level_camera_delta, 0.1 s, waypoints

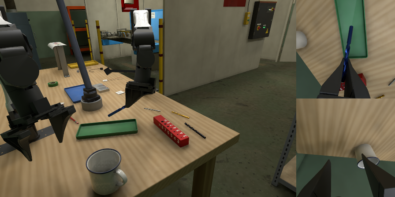R -262 285 359, 32 93 -20, 52 0 85, 75. L -86 300 618, -16 95 -27, 21 30 93, 9. Camera 1230, -1 41 91, 100 3 0

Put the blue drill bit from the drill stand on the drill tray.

L476519500515484522491
